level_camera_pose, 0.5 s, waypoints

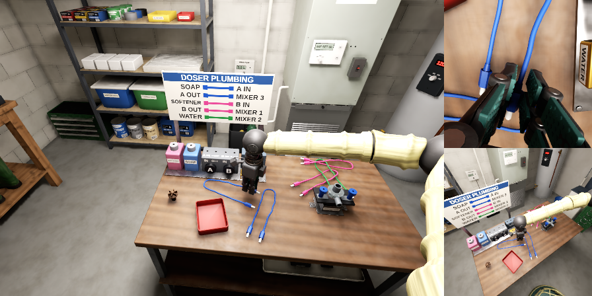R 112 672 577, 0 100 0, 49 0 87, 15. Camera 732, 0 63 78, 100 0 0
R528668394500600500549500587015

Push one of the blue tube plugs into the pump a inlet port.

R502655399480594528581499559000
